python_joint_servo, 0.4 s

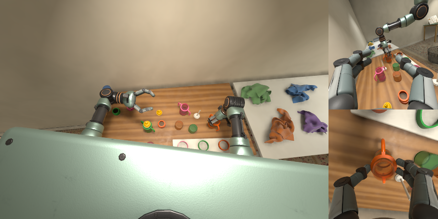R joints 5 9 83 9 -89 -117, 435 -295 92, -3 0 -100, -44 90 1, 55, tips 0 -36 145, 12 36 147, -12 35 146. L joints 4 15 74 104 -94 -31, 423 116 285, 0 -100 0, -94 0 -33, 54, tips 0 37 145, 12 -35 147, -12 -35 146. Torso joints 930. Base. Camera 113 8 874, 42 5 -91, 12 -99 0
right.servo_j([0.080, 0.149, 1.445, 0.151, -1.550, -2.050])
right.gripper.move(0.055)
right.move_thumb(0.000, -0.036, 0.145)
right.move_index(0.012, 0.036, 0.147)
right.move_middle(-0.012, 0.035, 0.146)
left.servo_j([0.065, 0.261, 1.296, 1.822, -1.644, -0.540])
left.gripper.move(0.054)
left.move_thumb(0.000, 0.037, 0.145)
left.move_index(0.012, -0.035, 0.147)
left.move_middle(-0.012, -0.035, 0.146)
torso.move(0.930)
base.move(0.000, 0.000, 0.000)

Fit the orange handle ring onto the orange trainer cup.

right.servo_j([0.073, 0.159, 1.520, 0.161, -1.618, -2.035])
right.gripper.move(0.067)
right.move_thumb(0.000, -0.044, 0.145)
right.move_index(0.012, 0.042, 0.147)
right.move_middle(-0.012, 0.042, 0.146)
left.gripper.move(0.055)
left.move_middle(-0.012, -0.035, 0.147)
